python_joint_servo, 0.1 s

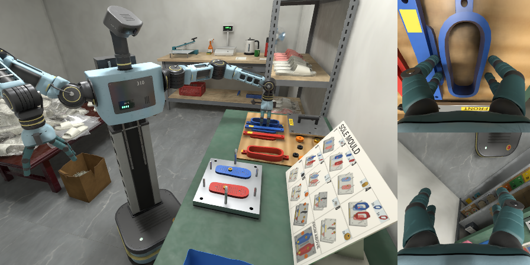R joints 25 132 -21 135 -56 71 112, 302 -359 198, 0 0 -100, 0 100 0, 112, tips 19 -66 131, 19 66 131, -19 66 131, -19 -66 131. L joints 78 97 -94 65 -81 76 96, 297 697 39, 0 0 -100, -63 77 0, 85, tips 18 51 131, 19 -51 131, -19 -51 131, -19 51 131. Torso joints 684. Base. Camera 1052 -256 603, -74 47 -48, 55 83 -3
right.servo_j([0.428, 2.303, -0.373, 2.352, -0.974, 1.237, 1.952])
right.gripper.move(0.112)
right.move_thumb(0.019, -0.066, 0.131)
right.move_index(0.019, 0.066, 0.131)
right.move_middle(-0.019, 0.066, 0.131)
right.move_ring(-0.019, -0.066, 0.131)
left.servo_j([1.357, 1.691, -1.649, 1.128, -1.416, 1.322, 1.673])
left.gripper.move(0.085)
left.move_thumb(0.018, 0.051, 0.131)
left.move_index(0.019, -0.051, 0.131)
left.move_middle(-0.019, -0.051, 0.131)
left.move_ring(-0.019, 0.051, 0.131)
torso.move(0.684)
base.move(0.000, 0.000, 0.000)

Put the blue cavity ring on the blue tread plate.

left.gripper.move(0.064)
left.move_thumb(0.018, 0.040, 0.131)
left.move_index(0.019, -0.040, 0.131)
left.move_middle(-0.019, -0.040, 0.131)
left.move_ring(-0.019, 0.039, 0.131)
